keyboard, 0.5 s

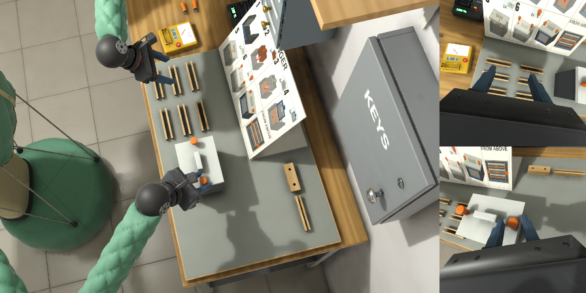R -93 1347 378, 55 72 43, 62 0 -78, 36. L -201 1308 716, 61 78 15, 23 0 -97, 69. Camera 1499, -3 94 34, 100 3 0

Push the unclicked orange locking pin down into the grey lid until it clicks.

R> a5 r66 s23 z26
